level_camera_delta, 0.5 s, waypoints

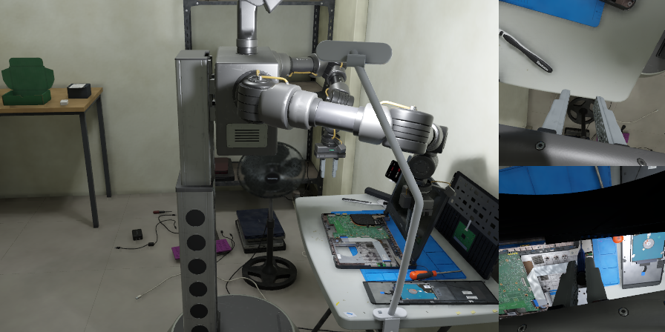R 480 676 1240, -4 100 0, 10 0 -99, 11. L 308 687 1702, 0 100 0, -100 0 -9, 33. Base. Camera 803, 0 36 93, 100 -1 0

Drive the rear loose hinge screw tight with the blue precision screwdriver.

R498496499498451498489 L501500499 B500500501
